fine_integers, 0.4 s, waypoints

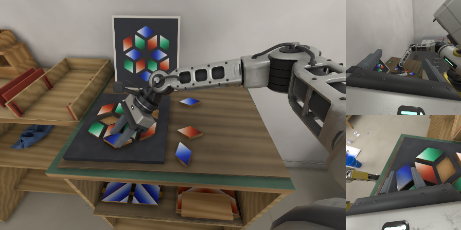R 461 -13 55, -3 74 -67, 100 4 0, 42. L 402 184 503, -3 -100 -7, -93 5 -37, 110. Base. Head -25 43. Camera 115 -35 429, 66 -31 -68, -42 -91 0
46097,-1320,5512,-16816,-17547,-7464,4178,40248,18376,50290,10245,-15492,14181,11000,0,0,0,-4333,7523

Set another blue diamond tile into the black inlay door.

46094,-1305,4525,-16825,-17545,-7477,3178,40220,18369,50306,10245,-15492,14181,11000,1,0,1,-4331,7520
